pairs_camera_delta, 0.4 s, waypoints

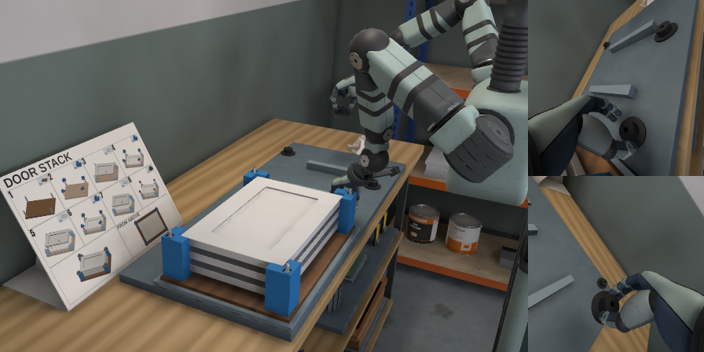R 256 -221 1747, -4 91 41, -94 -17 29, 25, tips 13 20 104, 20 58 105, 5 58 105, -8 36 47. L 220 83 1460, -3 92 40, 56 34 -75, 46, tips 13 -10 105, 20 -69 105, 5 -69 105, -8 -34 56. Base. Camera 716, 3 -91 -41

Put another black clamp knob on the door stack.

R: position x=+1 y=-1 z=+0 rotation rx=+0.0 ry=-0.2 rz=-0.1 grip=-16 thumb thumb_x=+1 thumb_y=+12 thumb_z=-3 index index_x=-1 index_y=-5 index_z=-1 middle middle_x=+0 middle_y=-6 middle_z=-2 ring ring_x=+0 ring_y=+0 ring_z=+0 | L: position x=+0 y=+11 z=+5 rotation rx=+0.0 ry=+0.0 rz=+0.1 grip=+1 thumb thumb_x=+0 thumb_y=+1 thumb_z=+0 index index_x=+0 index_y=+0 index_z=+0 middle middle_x=+0 middle_y=+0 middle_z=+0 ring ring_x=+0 ring_y=+0 ring_z=+0 | base forward=+0 left=-1 turn_left=+0.0
